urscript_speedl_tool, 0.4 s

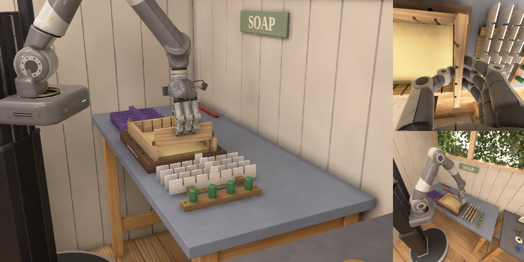R -52 444 1391, 5 99 -11, 40 -12 -91, 11, tips 0 -19 176, 30 15 178, 0 15 178, -30 15 178. Base. Camera 575, 0 31 95, 100 2 0

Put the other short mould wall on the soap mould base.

speedl(in_tool([0.000, -0.010, 0.081, 0.00, 0.00, 0.00]), a=5)
rq_move(255)
set_thumb([0.000, 0.000, 0.000])
set_index([0.000, 0.000, 0.000])
set_middle([0.000, 0.000, 0.000])
set_ring([0.000, 0.000, 0.000])
set_base([0.000, 0.000, 0.000])
